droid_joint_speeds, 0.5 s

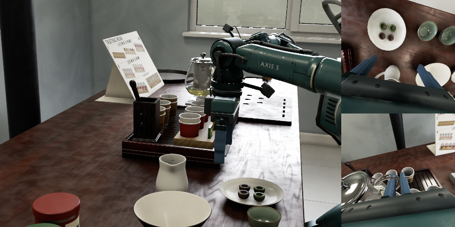R joints 108 34 -85 118 -134 87 81, 537 -89 227, 91 2 -43, 2 -100 1, 12. L joints -18 114 32 106 115 -95 27, 381 387 141, 0 0 -100, 0 100 0, 110. Torso joints 177. Base. Camera 264 1299 476, 24 -93 -27, -97 -26 2

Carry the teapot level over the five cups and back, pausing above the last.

[0.00, 0.42, 0.01, 0.14, 0.06, -0.20, -0.20, 1.00, 0.00, 0.00, 0.00, 0.00, 0.00, 0.00, 0.00, 0.00, -0.002, 0.000, 0.000, 0.000]
